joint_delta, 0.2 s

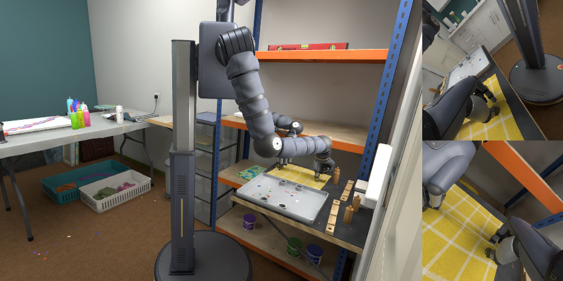R joints 18 12 -34 77 35 -51 -25, 518 -52 15, 1 1 -100, 67 75 1, 1, tips 15 31 124, 17 50 125, 6 44 75, -10 40 66, -22 39 60. L joints 30 22 -57 76 75 -80 -97, 381 65 15, 0 -1 -100, 66 75 -1, 3, tips 15 -33 125, 16 -59 126, 6 -44 74, -10 -40 66, -21 -39 60. Torso joints 832. Base. Camera -49 -1012 482, 6 95 -29, 100 -5 4

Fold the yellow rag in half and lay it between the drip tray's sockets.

R500499499491503505495499t501504499i500497499m500500500r500500499l500500500 L500497498492499501496498t500493500i500501500m500500499l500500500 B500500500
